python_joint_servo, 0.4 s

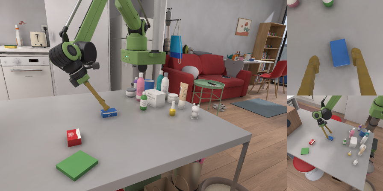R joints -47 68 139 25 111 52, 491 639 55, -55 0 -83, 0 100 0, 70. Torso joints 330. Camera 646 1315 328, -44 -84 -32, -89 45 5
arm.servo_j([-0.829, 1.189, 2.421, 0.438, 1.943, 0.909])
arm.gripper.move(0.070)
torso.move(0.330)

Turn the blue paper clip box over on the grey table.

arm.servo_j([-0.853, 1.220, 2.451, 0.446, 1.933, 0.931])
